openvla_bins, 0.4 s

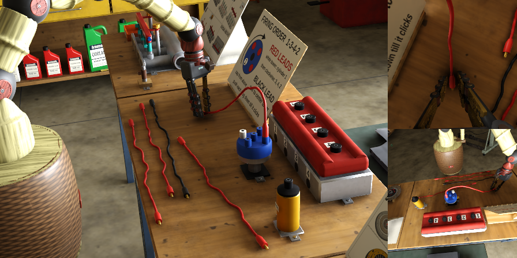R 29 -66 2094, 15 92 35, -77 33 -55, 27. Camera 951, -6 -88 -47

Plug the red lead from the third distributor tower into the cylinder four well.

128 128 128 128 128 128 0
